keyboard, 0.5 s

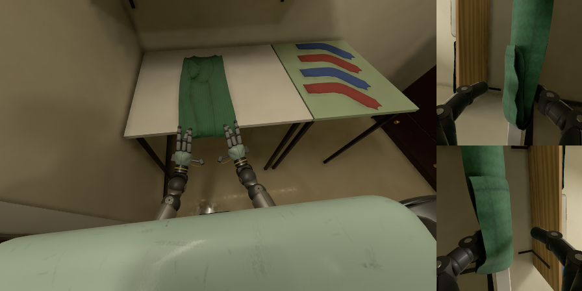R 43 586 434, -36 -25 90, 3 -97 -26, 51, tips 0 -35 145, 23 102 130, 0 34 147, -23 103 129. L -139 588 411, 15 -24 96, -4 97 25, 51, tips 0 35 145, 23 -101 130, 0 -33 146, -23 -99 132. Base. Head -6 59. Camera 1334, 0 86 52, 100 0 0

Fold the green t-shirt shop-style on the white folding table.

R> x17 thumb 0 6 0 middle 0 -6 0 L> x18 thumb 0 -7 0 middle 0 6 0
